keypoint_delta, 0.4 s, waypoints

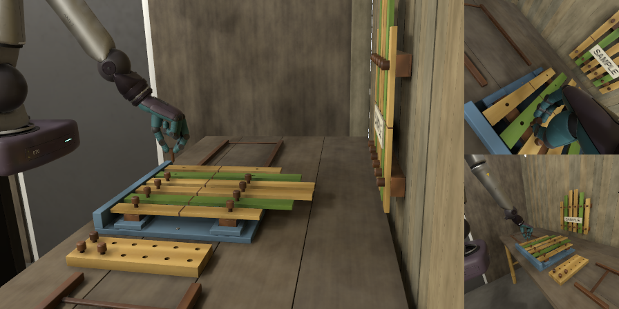R -165 248 1029, -1 100 -1, 100 1 8, 8, tips 15 35 123, 24 58 125, 6 58 125, -11 43 56, -22 42 51. Base. Camera 362, -1 26 97, 100 5 0

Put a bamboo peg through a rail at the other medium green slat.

R502517509509499501494499501t500509497i499495498m500494497r500500500l500500500
